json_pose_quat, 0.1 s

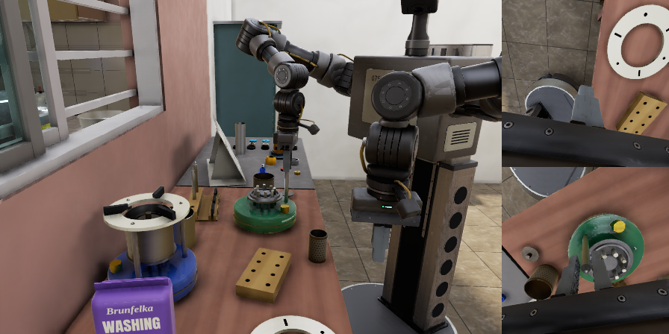R 383 -154 178, 0 0 -100, 66 75 0, 19. L 499 371 182, -1 0 -100, 81 -59 0, 0. Base. Camera 956 796 542, -40 -86 -31, -91 42 0
{"right": {"position": [0.383, -0.154, 0.178], "rotation": [0.001, -0.351, -0.937, -0.001], "gripper": 0.019}, "left": {"position": [0.499, 0.371, 0.182], "rotation": [0.000, -0.892, -0.452, 0.003], "gripper": 0.000}, "base": [0.000, 0.000, 0.000]}

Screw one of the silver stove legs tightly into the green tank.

{"right": {"position": [0.384, -0.154, 0.178], "rotation": [0.001, -0.092, -0.996, -0.001]}}
